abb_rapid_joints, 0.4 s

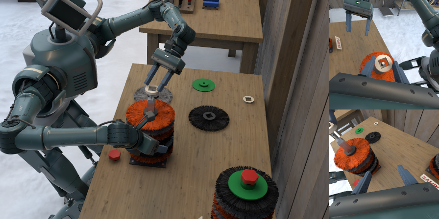R joints 125 67 -118 90 -38 65 -57, 506 -276 995, 25 70 -67, 94 -34 -1, 74. L joints 117 19 -99 78 -24 68 -58, 430 -76 1074, -28 -70 -66, -93 36 2, 48. Torso joints 261. Base. Camera 849 -1239 1932, -24 75 -62, 94 33 3
T_ROB_R: MoveAbsJ [124.7,67.2,-117.9,90.5,-38.2,64.8,-56.9], vmax, fine, tool0;
T_ROB_R: g_MoveTo 74.1;
T_ROB_L: MoveAbsJ [117.5,19.3,-98.7,78.3,-24.2,67.9,-58.1], vmax, fine, tool0;
T_ROB_L: g_MoveTo 47.9;
Set_torso [261.3];
Set_base [0.0,0.0,0.0];

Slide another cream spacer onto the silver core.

T_ROB_L: MoveAbsJ [113.9,20.1,-99.7,82.4,-26.7,63.7,-59.5], vmax, fine, tool0;
T_ROB_L: g_MoveTo 38.1;
Set_base [-0.1,-0.2,0.0];
